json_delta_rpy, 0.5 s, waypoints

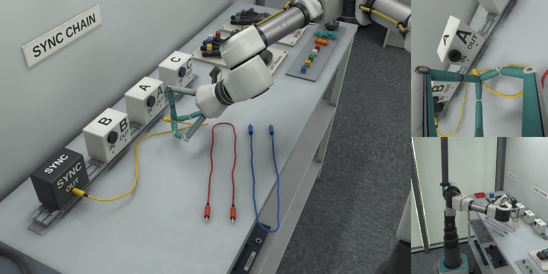R 647 -82 41, 74 11 -67, -66 -10 -75, 2, tips 0 -5 165, 8 3 167, -8 3 167. Base. Camera 90 590 714, 42 -64 -64, -84 -55 0

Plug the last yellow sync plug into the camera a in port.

{"arm": {"position": {"x": 15.4, "y": -1.2, "z": -9.9}, "rotation": {"roll": -0.1, "pitch": -0.8, "yaw": -1.4}, "grip": 0.00, "thumb": {"thumb_x": 0.0, "thumb_y": 0.0, "thumb_z": -0.9}, "index": {"index_x": -5.2, "index_y": -2.0, "index_z": -3.3}, "middle": {"middle_x": 5.6, "middle_y": -1.2, "middle_z": -3.3}}, "base": {"forward": 0.2, "left": -0.1, "turn_left": 0.0}}
